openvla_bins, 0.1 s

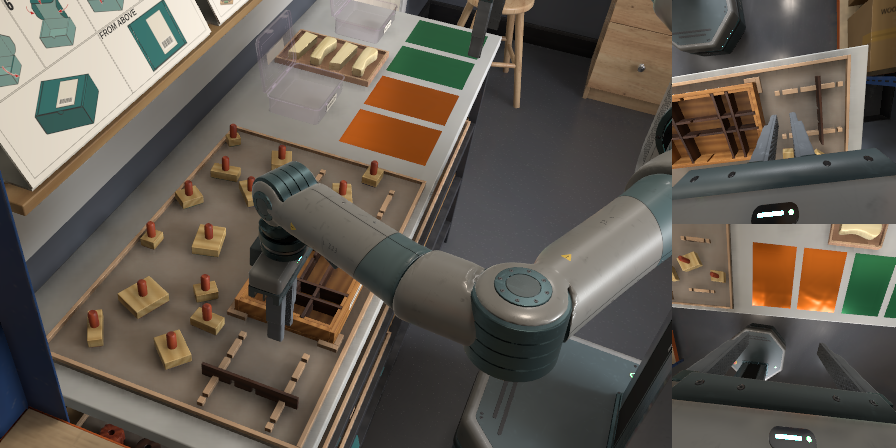R 301 -380 1506, -8 74 66, 40 -58 70, 128. L -85 153 1130, -8 74 67, -35 61 -71, 22. Base. Camera 953, 8 -74 -66

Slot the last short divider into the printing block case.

128 128 128 128 128 128 255 125 137 119 128 128 128 44 128 128 128
